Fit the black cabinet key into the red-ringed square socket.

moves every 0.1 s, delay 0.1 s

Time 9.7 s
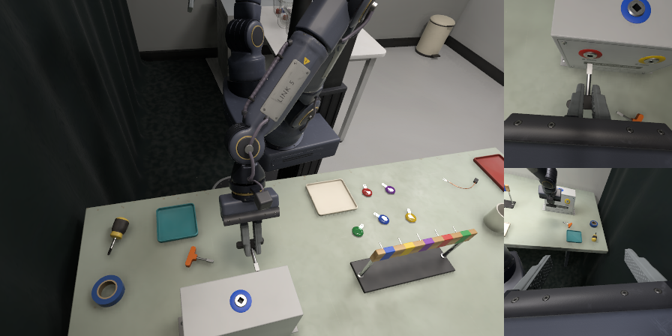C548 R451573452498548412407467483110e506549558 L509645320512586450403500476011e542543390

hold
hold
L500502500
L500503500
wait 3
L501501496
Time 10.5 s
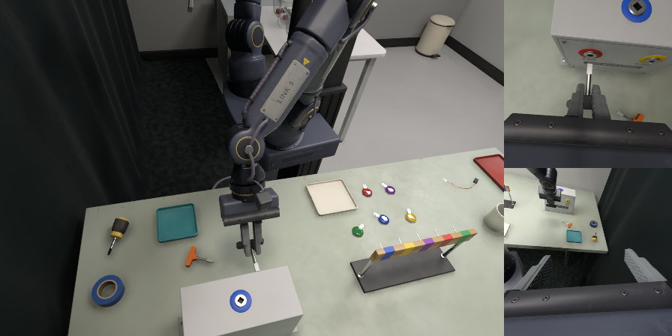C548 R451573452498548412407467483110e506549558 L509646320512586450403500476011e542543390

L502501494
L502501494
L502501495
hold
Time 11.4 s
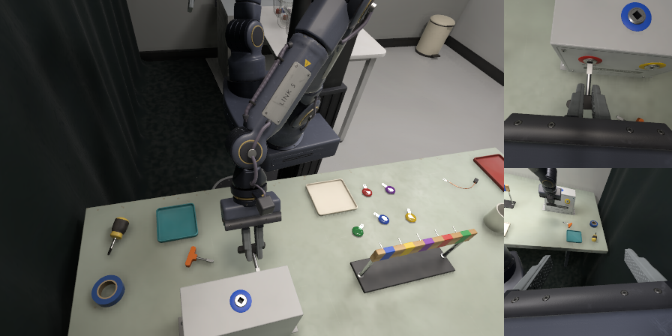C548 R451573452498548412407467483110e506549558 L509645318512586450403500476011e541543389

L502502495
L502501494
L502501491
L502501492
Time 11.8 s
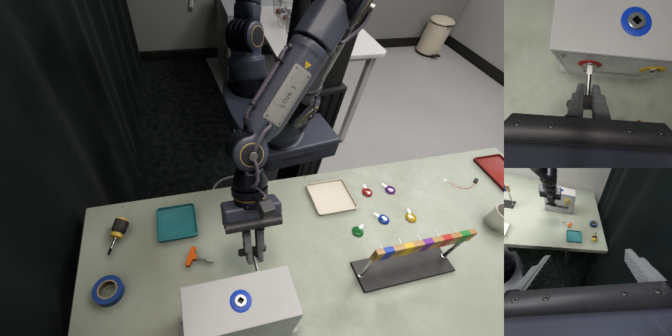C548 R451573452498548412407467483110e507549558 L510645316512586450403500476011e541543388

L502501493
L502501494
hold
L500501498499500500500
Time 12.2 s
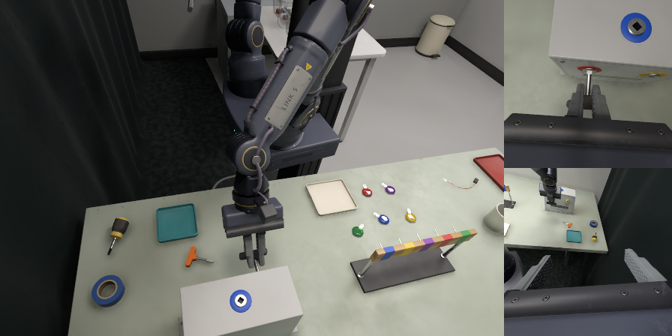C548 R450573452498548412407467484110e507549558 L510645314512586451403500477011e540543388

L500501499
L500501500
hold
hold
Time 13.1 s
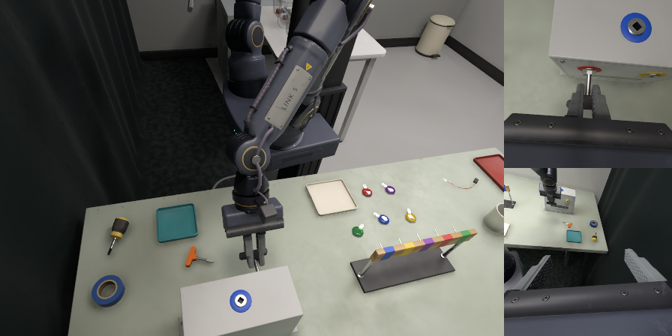C548 R450573452498548412407467484110e507549558 L510645314512586450403500477016e540543388

L500502499
hold
L500500500
L500492500
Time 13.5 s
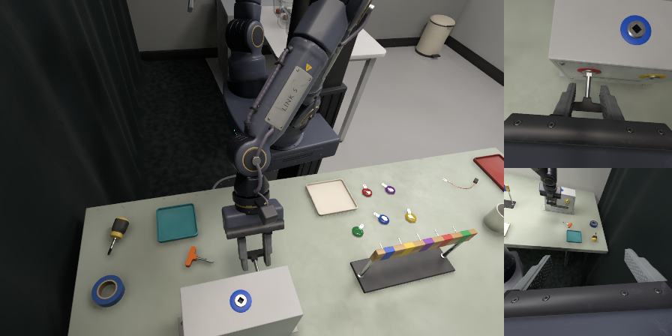C548 R451573452498548412407467483110e507549558 L510645314512586450403500477036e540544387

L500481500
L499469503
L498462507
L497461511
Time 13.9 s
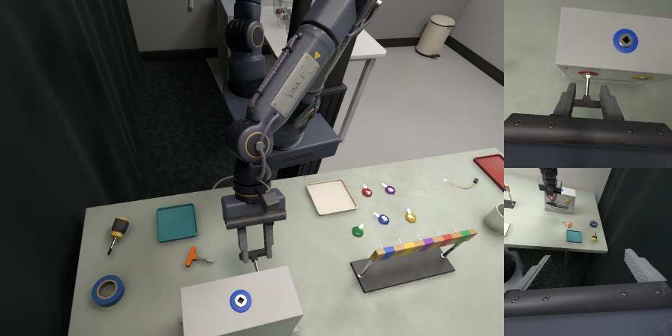C548 R451573452498548412407467483110e506549558 L510636315512586450403500477036e544542391

L497469513
L499483509
hold
L500501500
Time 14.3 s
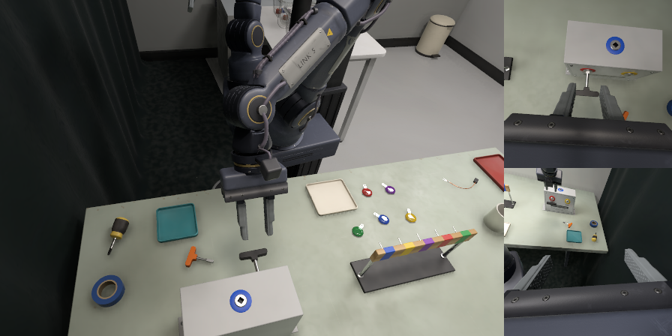C548 R451573452498548412407467483110e506549558 L509624319512586450403500477036e552541398

hold
hold
L500502499
hold
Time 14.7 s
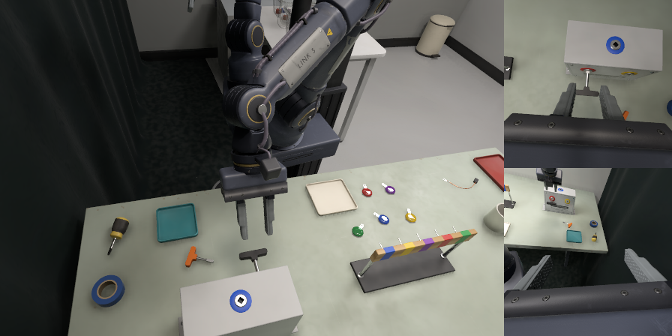C548 R451573452498548412407467483110e506549558 L509624319512586450403500477036e552541398

hold
hold
hold
hold
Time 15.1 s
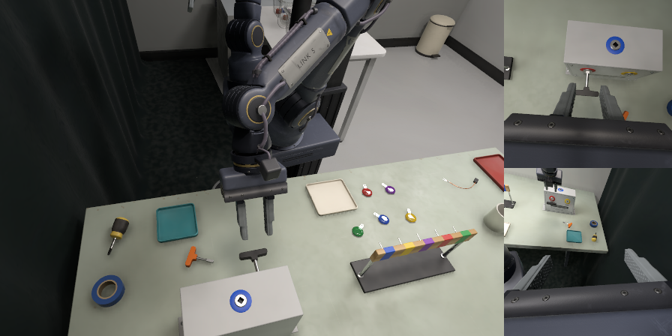C548 R451573452498548412407467483110e507549558 L509624319512586450403500477036e552541398

done
